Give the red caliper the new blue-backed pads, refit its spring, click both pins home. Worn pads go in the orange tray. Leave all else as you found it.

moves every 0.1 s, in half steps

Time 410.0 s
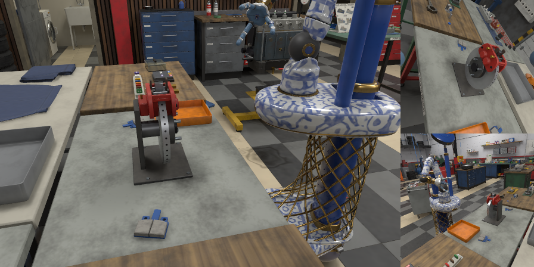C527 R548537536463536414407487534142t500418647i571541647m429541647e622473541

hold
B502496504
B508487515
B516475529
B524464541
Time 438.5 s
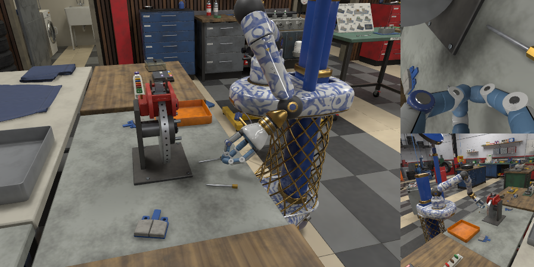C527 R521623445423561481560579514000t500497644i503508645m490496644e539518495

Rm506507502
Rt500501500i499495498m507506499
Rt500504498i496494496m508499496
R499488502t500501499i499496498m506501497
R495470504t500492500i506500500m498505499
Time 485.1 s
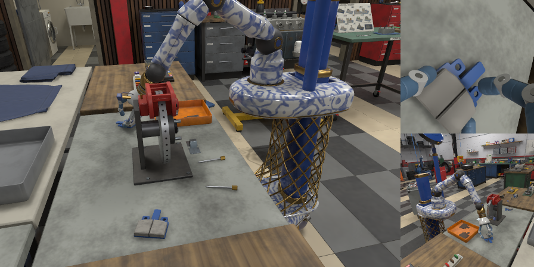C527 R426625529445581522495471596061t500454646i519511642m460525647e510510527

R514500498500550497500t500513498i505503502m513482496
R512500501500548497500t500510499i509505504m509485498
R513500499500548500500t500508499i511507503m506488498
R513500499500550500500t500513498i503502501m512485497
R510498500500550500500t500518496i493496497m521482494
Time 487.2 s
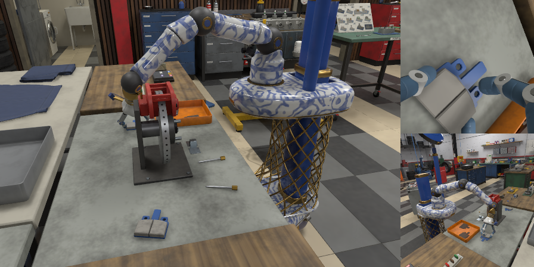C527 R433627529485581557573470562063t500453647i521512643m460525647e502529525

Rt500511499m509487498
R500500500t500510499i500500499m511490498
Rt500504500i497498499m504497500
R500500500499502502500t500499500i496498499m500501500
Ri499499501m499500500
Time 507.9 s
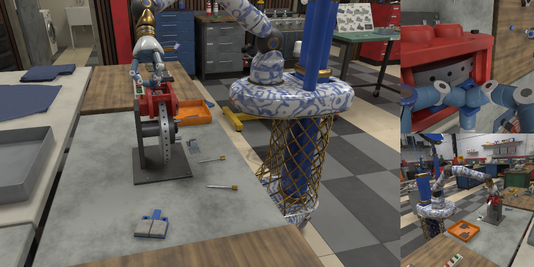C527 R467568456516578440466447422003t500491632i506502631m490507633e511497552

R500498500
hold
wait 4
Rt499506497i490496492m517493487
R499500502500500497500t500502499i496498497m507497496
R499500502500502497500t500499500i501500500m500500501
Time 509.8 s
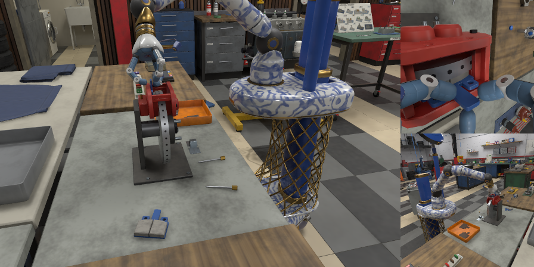C527 R467566457516578440465448422026t500479633i518510632m482511632e511496553

R505452518
R515440518
R524430514
R530432509
R525450506
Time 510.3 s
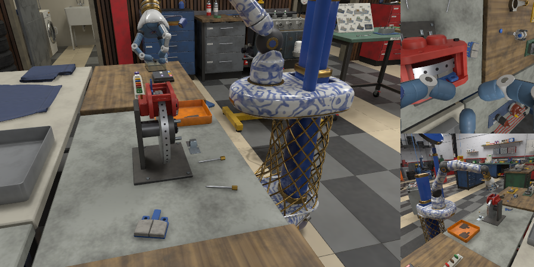C527 R472548461516578439465447423027t500478633i519510632m482511632e519488556

R515470503
R506486502
hold
hold
hold
B500501500
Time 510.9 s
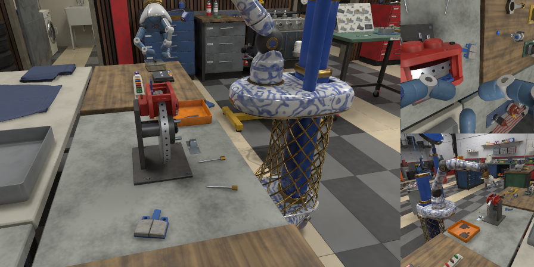C527 R474546461516578440465447423027t500478633i519510632m482511632e521487557

B500504500
B500509500
B500513500
B499517500
B499521500
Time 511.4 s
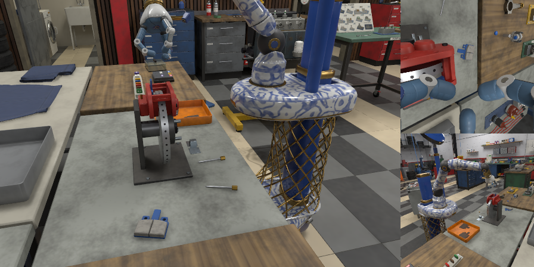C527 R475546456516578439465447423027t500478633i519510632m482511632e523487551

B499525500
B500529501
B500533501
B499536500
B499539500
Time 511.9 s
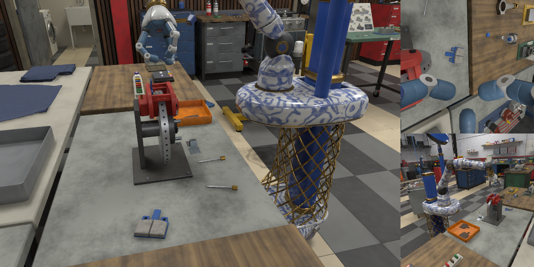C527 R479546439516578440465447423027t500478633i519510632m482511632e527487535

B499541500
B499544501
B498547501
B499549500
B499550500
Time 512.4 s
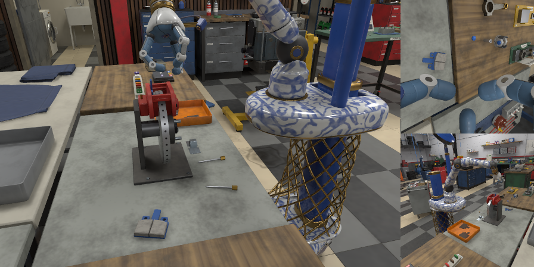C527 R486546417517578440465447423027t500478633i519510632m482511632e534487510

B499552501
B498553501
B498554500
B499554500
B499554501
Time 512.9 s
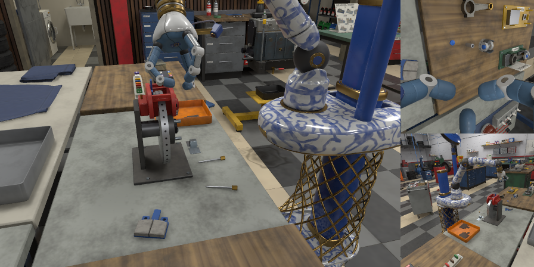C527 R494546386517578440465447422027t500478633i519510632m482511632e541487482

B499554501
B499554500
B499553500
B498551501
B498549501
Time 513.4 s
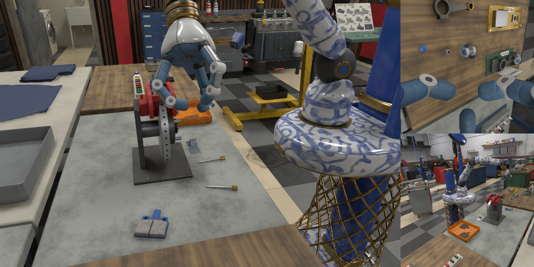C527 R502546357517578440465447422027t500478633i519510632m482511632e549487453

B499547500
B499546500
B499543500
B499540500
B499537501
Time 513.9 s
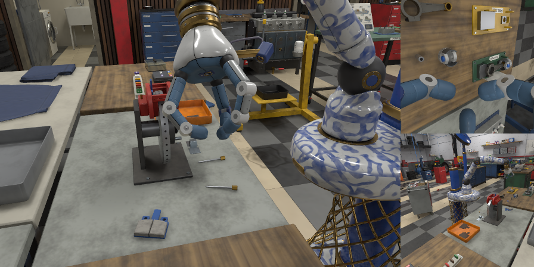C527 R509546333517578440466447422027t500478633i519510632m482511632e556487429

B499534501
B499530500
B500527500
B500523500
B499519500
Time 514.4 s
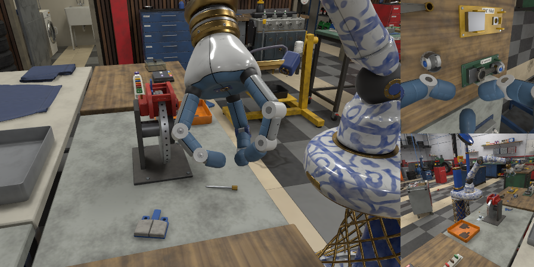C527 R513546317517578440466447422027t500478633i519510632m482511632e560487413

B499515500
B500511500
B500506500
hold
hold
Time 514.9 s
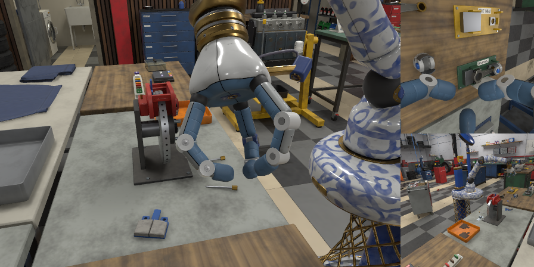C527 R515546312517578440466447422027t500478633i519510632m482511632e562487408

hold
hold
hold
R498502503m499500500
R492512514501504498500i501501500
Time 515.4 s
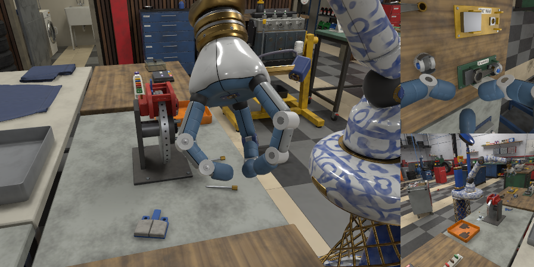C527 R514546313517578440465447422028t500478633i519510632m481511632e561487409

R484526533504510498500
R470548557507516497500
R460566577509520494500
R453574587510524492500
R451576590510524492500
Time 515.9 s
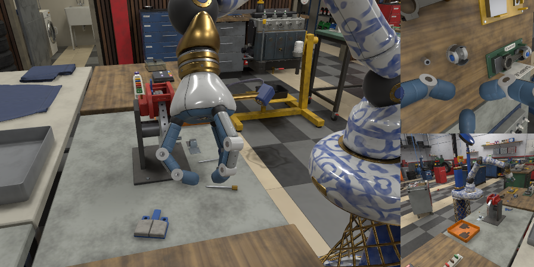C527 R506561330511581443451454426029t500478633i520511632m481511632e561487415

R454576590510524492500
R454576590512524494500
R453574587512524494500
R456570584509524494500
R458568581509522494500
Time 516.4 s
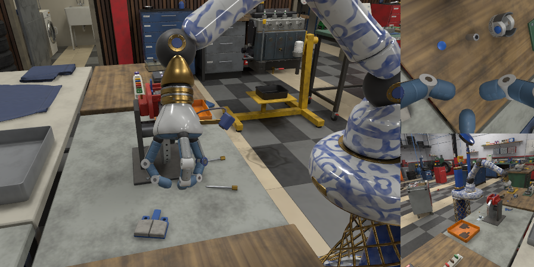C527 R493582354504585448432464436029t500478633i520511632m481511632e555492422

R459566579511522495500
R459566576511522495500
R460564577509522494500
R458564578509522494500
R459566576511520495500
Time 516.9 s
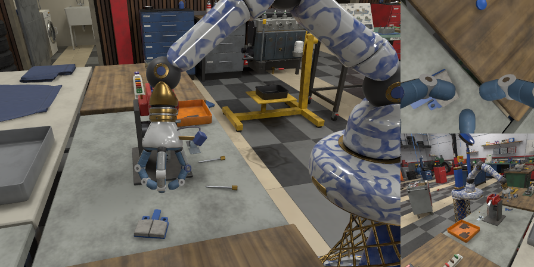C527 R480602378500590456417475450029t500478633i520511632m481511632e548500427

R460566574511520495500
R463566570508520496500
R472564554507516497500
R481560538506512499500
R490548518
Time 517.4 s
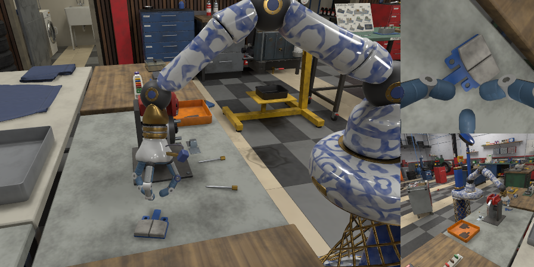C527 R473620393497593462410481461029t500478633i520511632m481511632e540512430

R495534507
R499518502
hold
hold
hold
R502512497500498500500
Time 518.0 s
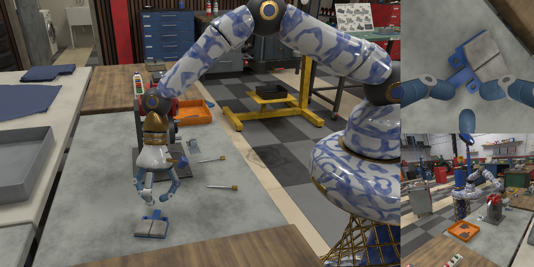C527 R472624394497593463410481461029t500478633i520511632m481511632e538515430

R505528496500494500500
R504534498500494503500
R504534498500494503500
R504526498
R501520498
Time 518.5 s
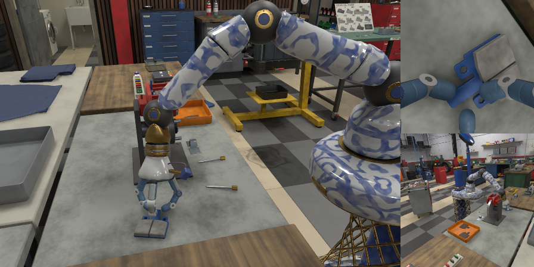C527 R474632393497593463412480457029t500478633i520511632m481511632e536520430

R500514500
R499510502t500503499i498499500m502499500
R500506500t500505500i496498500m504498500
hold
R500504500500502500500t500503501i496498500m504498500
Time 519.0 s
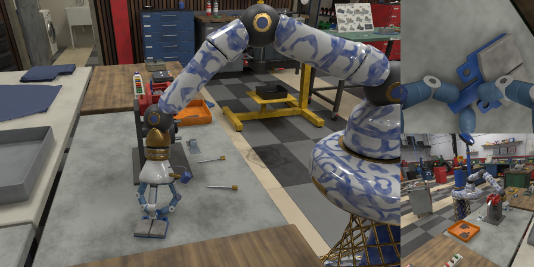C527 R474634393497593463412480457023t500482632i517510632m483510632e535522430

Rt500498501i496497500m500500501
R500502500498502499500i496497500
Ri496497500m499499500
R501502498500502500500i496498500m499500500
R503502500501502498500i496498500
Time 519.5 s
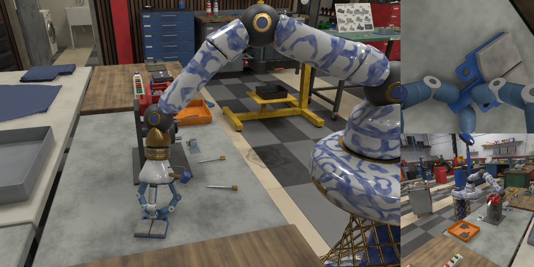C527 R473634393497593463411480459017t500482632i511506633m484510633e536522430

R503502500500502497500i496498500
R500502500i496498500
R500502500500502500500i496498500
R501502498500504500500i496498500
Rt500502500i498499498m502498499
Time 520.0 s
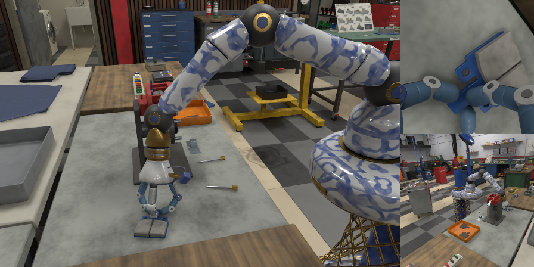C527 R473634393497593463410481460013t500482632i506503633m484510632e536521430

Rt500504499i496498496m505496497
Rt500506498i494497495m508495496
R500502500
Ri497498498
R501496498
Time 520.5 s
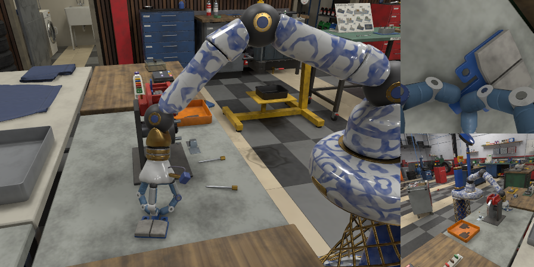C527 R473634393497593463410481461008t500484632i500500628m485511633e536521430

R500488497m506493495
R501478496t500503498i501501501m505494496
R501472496t500502499i503502503m503495497
R500470490t500501499i504502503m502495498
R499468487
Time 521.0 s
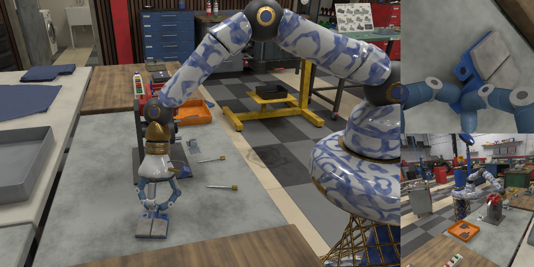C527 R473629392497593463410481461009t500483633i502501630m485510633e537518429

R500464483501498498500
R499464477t500503498i500500499m504496497
R498468474504500501500t500504498i499499499
R498474474507500500500i498499498m505496496
R498476472513500499500m506495496
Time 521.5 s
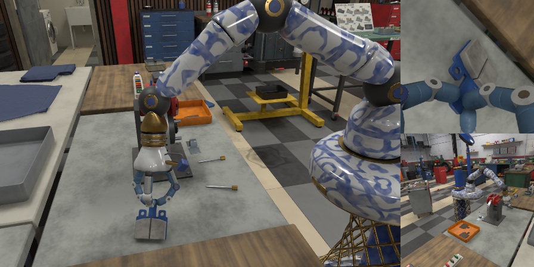C527 R473620386497594466410483460010t500483633i503501630m485510633e539512424

R497480469517500497500t500505497i498499498m506494495
R499482467518502498500i498499499
R497486469520500499500i499500500m505494496
R499490470520500499500t500504498i501500501m504494497
R498494472520500499500t500503498i503502502m501495498
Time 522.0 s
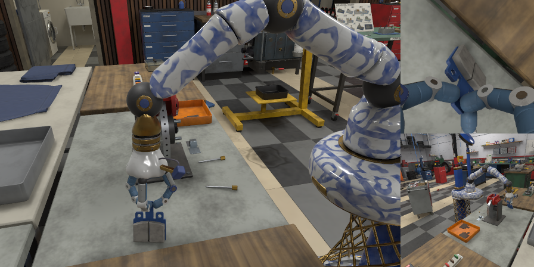C527 R472616379499598481410491457008t500483633i501501628m486510633e540511409

R498496472520500499500
R498498472518500498500m502495498
R497500476516500499500m502496498
R498500482513500499500
R500500490
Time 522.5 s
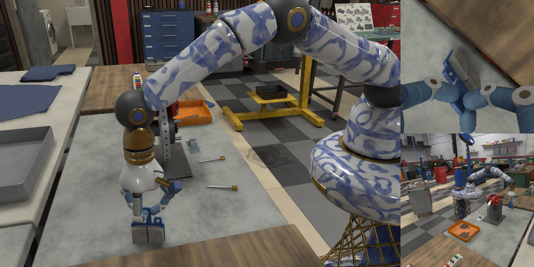C527 R472615372500600498410499457011t500482633i504502630m485510633e540515397

Rt500503498
hold
hold
R500500500500502500500t500502499m501497499
Rt500501499m500499499
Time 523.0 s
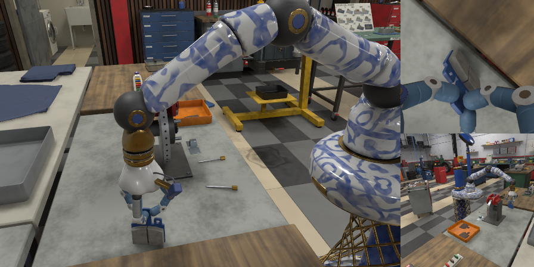C527 R472615371500600500410500457011t500482633i504502630m485510633e541515396

R500500500500502500500t500499500m499500500
Ri501501500m499501500
Rt500498500i502501500m498501500
Rt500497500i503502500m497502500
Rt500494500i507504501m495503500
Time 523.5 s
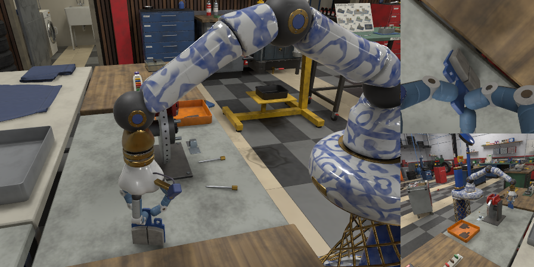C527 R472615371500600500409500458015t500480633i505503630m483511633e541515396

Rt500492500i516509502m492504500
Rt500495500i515508502m495502500
R500500500t500498500i511506502m498500500
Ri506503501
hold
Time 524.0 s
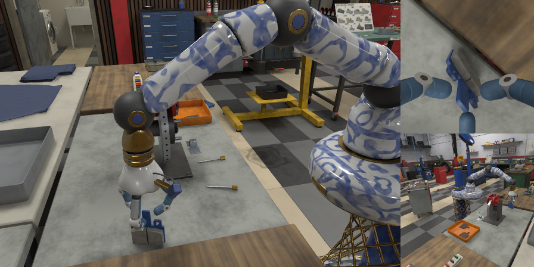C527 R472615371500600500409500458035t500473633i521512632m477513633e540515396

R500496500499504502500
R500486503495514507500
R500476503492524514500
R504472501487538525500
R508476499484550530500t500502500
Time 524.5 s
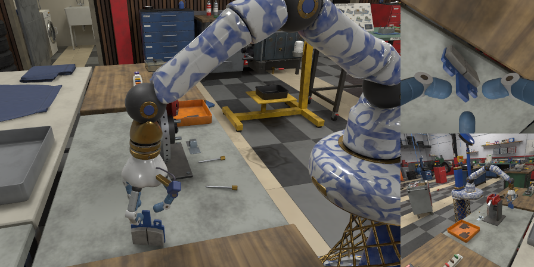C527 R472612372492600496405491471036t500474633i523513633m478513633e546506397

R509484501483554535500t500505498i496498498m504498498
R510496500483554535500t500503500i498499500m502499500
R511502498481554533500t500504499i495497498m505497498
R511506498483552532500t500498501i501500501m500500501
R511508498485550531500t500499501i501500501
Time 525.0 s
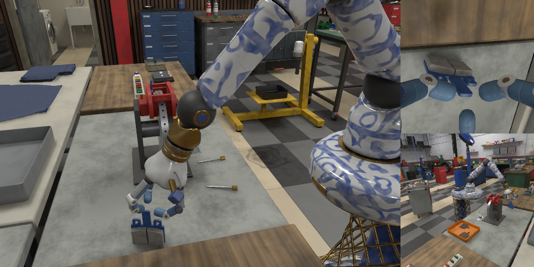C527 R474610372455589495414458530028t500478632i519511631m481511631e558496388

R510508497488546528500i501501501
R505506496491532520500
R503504500494518513500
R500502500498508506500
hold
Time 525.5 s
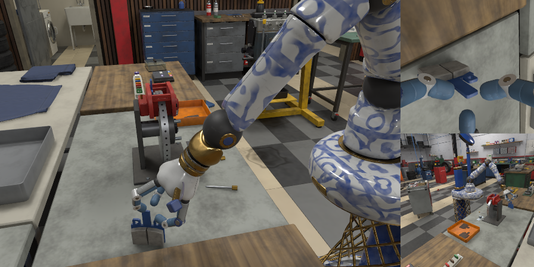C527 R474610372440580503434448554031t500476633i520512632m480511633e565498374

hold
hold
hold
R497506500
R492512501503500500500
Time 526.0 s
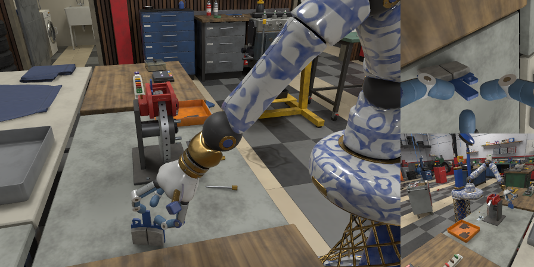C527 R474612372440580503433448553031t500476633i520512632m480511633e565499373

R486518502
R483520503503500500500
R487518505
R490512503502500501500t500504499i498499500m502499500
R494506501t500506499i496498500m504498500
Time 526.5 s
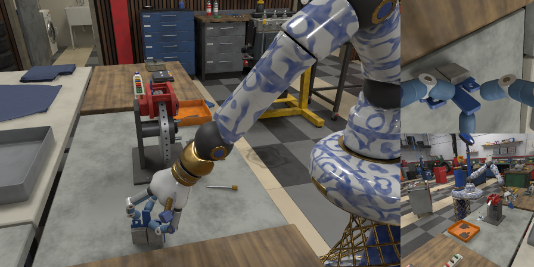C527 R471616373440580505433447552030t500477633i520512632m480511633e562504371

R498502499500502500500
R500500500t500504500i496498500m504498500
R500498500497502500500t500503500i496497500m504497500
Rt500503500i496497500m504497500
Rt500503500i496497500m504497500
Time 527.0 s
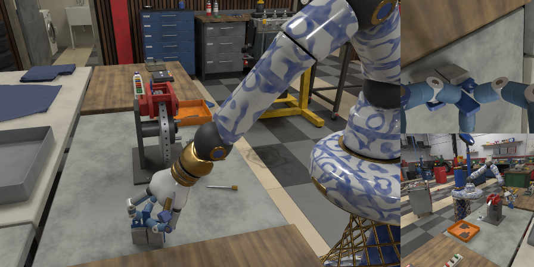C527 R470616373440580505434447554016t500484632i514508633m486508633e562504371

R500500500500502500500t500504500i496498500m505498500
R500500500498502499500t500504500i496498500m505498500
R500500500497502500500t500504500i496498500m505498500
Rt500499500i499500499m501499499
Rt500503497i494497495m507496494
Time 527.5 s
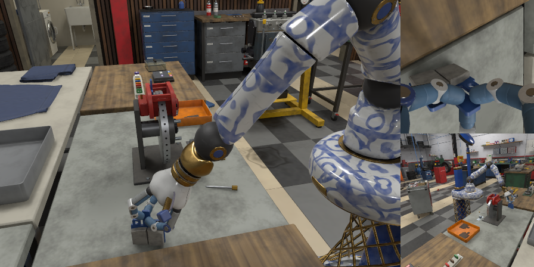C527 R470616373440580505435448556008t500488633i511505633m490506633e562504371

Rt500507494i488494490m512493489
Rt500511492i485492487m516491486
Ri487494490
R502496501t500509494i488495491
R502484501m516492488
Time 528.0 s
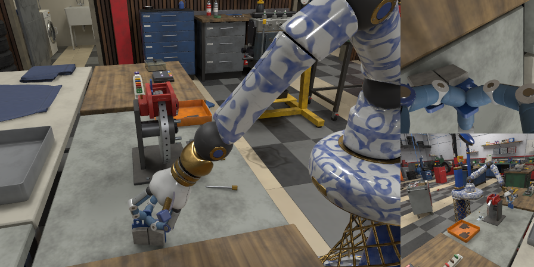C527 R470616373440580505435448556004t500490631i507503631m489505632e562504371

R500468503500502500500i489496491m517493487
R501454516500506500500
R503442531500512500500
R504426554500522500500
R504412571500530500500
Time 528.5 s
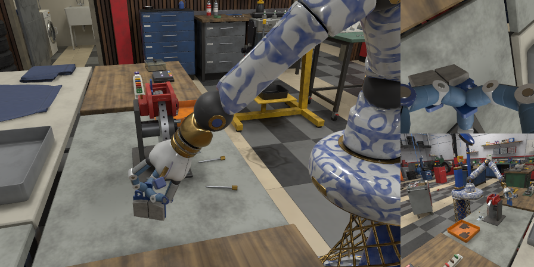C527 R471600382441580512443448563004t500490631i507502631m489504632e568497373

R504408581501534498500
R505408584501536498500i489497492
R505406584503536500500
R503404586502536501500
R502406584502536501500
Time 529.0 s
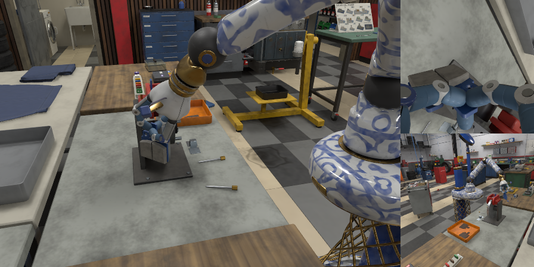C527 R472577403447580529464448577004t500490631i507503631m489504632e577490373

R502408587503536500500
R502408587503538500500
R503408590503538500500i489498492m518493486
R502412592502538501500
R503418593502538501500
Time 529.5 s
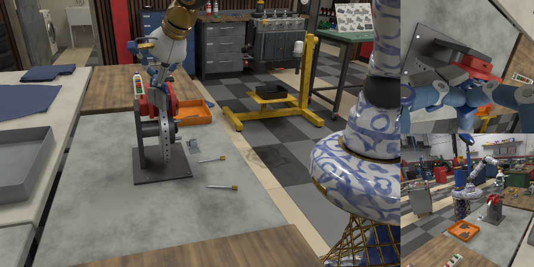C527 R473550430462580547496448585004t500490631i507503631m489504632e575490377

R503430593503538500500
R504442591501538498500
R503466590500538500500
R502490587502536501500
R501510572502530501500
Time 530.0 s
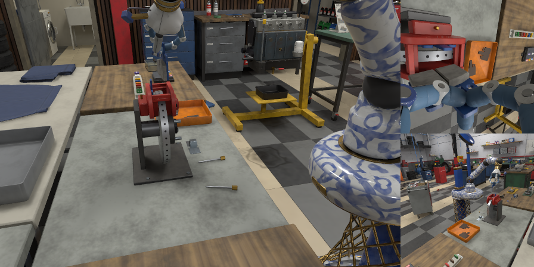C527 R474540455481579558525447581004t500490631i507503631m489504632e562494385

R502524556502522501500t499508494i489499493m519493485
R503530531502512501500
R501528508500504500500
R503516500
hold
